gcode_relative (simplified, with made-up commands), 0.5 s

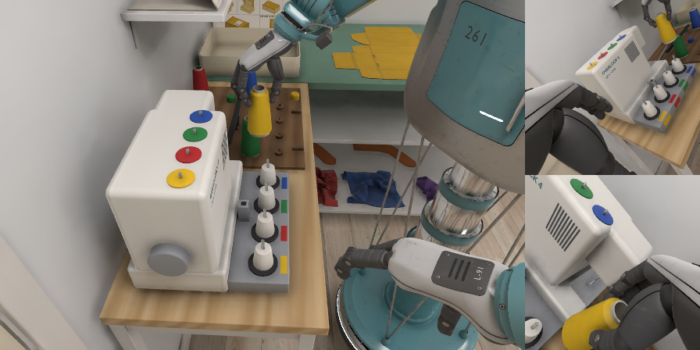R 443 -249 238, -1 -1 -100, 96 -28 0, 35, tips 15 21 124, 22 71 126, 4 71 125. L 497 237 254, -4 -26 -96, -52 83 -21, 96, tips 15 12 123, 21 -106 124, 4 -106 125. Base. Camera 722 368 624, -31 -68 -66, -91 42 0

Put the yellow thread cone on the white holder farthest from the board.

T1 G91 G1 X41.8 Y113.2 Z0.2 A0.3 B0.0 C17.3 S20.7
